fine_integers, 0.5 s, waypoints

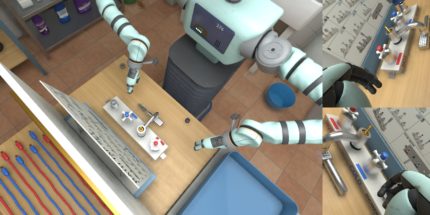R 404 -107 103, -6 -1 -100, 93 36 -6, 25, tips 13 13 92, 14 65 92, 5 36 62. L 387 299 152, 0 0 -100, -84 54 0, 45, tips 12 -11 104, 20 -68 105, 5 -68 105. Base. Camera 653 234 881, -32 -22 -92, -71 70 9
40360,-10677,10324,-17553,-25465,684,2475,1338,1338,9180,1363,6503,9191,519,3643,6191,38684,29875,15223,-15128,27509,-4,4495,1211,-1080,10430,2045,-6849,10538,536,-6821,10549,0,0,0

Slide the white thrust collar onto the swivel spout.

32597,-22309,2772,-15644,-27223,-9,2855,1345,1062,9145,1338,6736,9167,518,3654,6287,38691,29898,15220,-15131,27503,6,4540,1218,-1089,10432,2053,-6876,10501,532,-6836,10553,-1,-1,3
